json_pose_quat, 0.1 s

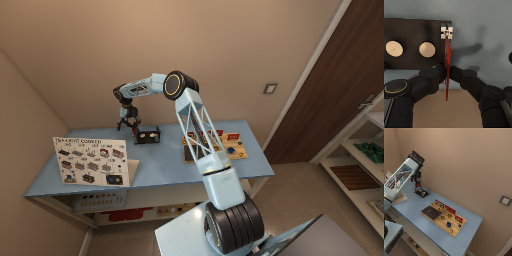R 897 192 1024, 3 6 -100, 39 92 7, 0, tips 0 -12 175, 30 95 176, 0 8 178, -30 103 173. Base. Camera 13 165 1758, 63 -33 -70, -46 -89 0
{"arm": {"position": [0.897, 0.192, 1.024], "rotation": [0.009, 0.199, 0.979, 0.034], "gripper": 0.000, "thumb": [0.000, -0.012, 0.175], "index": [0.030, 0.095, 0.176], "middle": [0.000, 0.008, 0.178], "ring": [-0.030, 0.103, 0.173]}, "base": [0.000, 0.000, 0.000]}

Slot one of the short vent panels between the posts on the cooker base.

{"arm": {"position": [0.896, 0.192, 1.022], "thumb": [0.000, 0.000, 0.170], "middle": [0.000, -0.012, 0.168], "ring": [-0.030, 0.108, 0.170]}}
